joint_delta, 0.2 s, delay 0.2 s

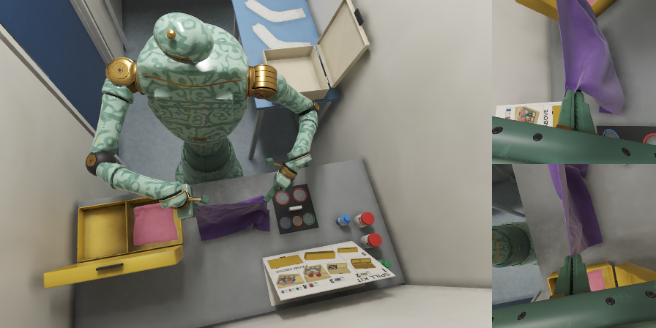R joints 78 16 -70 91 117 -112 7, 463 6 249, -4 26 -97, 98 18 1, 2. L joints -10 46 13 131 88 -70 -75, 419 283 220, 63 -52 -58, -59 16 -79, 2. Torso joints 383. Base. Camera 704 123 1304, -37 6 -93, 0 100 7

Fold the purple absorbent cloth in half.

R436542486619445521554498 L423527509506569479499498
